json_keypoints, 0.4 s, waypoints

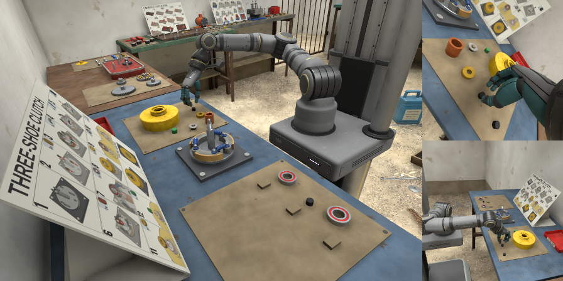R 383 -288 36, 0 0 -100, 97 26 0, 20, tips 13 23 105, 20 56 105, 6 56 105. Base. Camera 731 495 405, -39 -75 -54, -86 51 -8
{"arm": {"points": [383.1, -288.5, 156.4, 363.8, -293.6, 36.4, 402.8, -283.1, 36.4], "thumb": [12.9, 22.8, 104.8], "index": [20.4, 55.9, 105.2], "middle": [5.7, 55.8, 105.2]}, "base": [0.0, 0.0, 0.000]}

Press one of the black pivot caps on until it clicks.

{"arm": {"points": [383.3, -288.9, 134.5, 363.1, -294.3, 14.5, 403.9, -283.4, 14.5], "thumb": [13.1, 22.1, 104.8], "index": [20.3, 56.4, 105.2], "middle": [5.7, 56.2, 105.2]}}
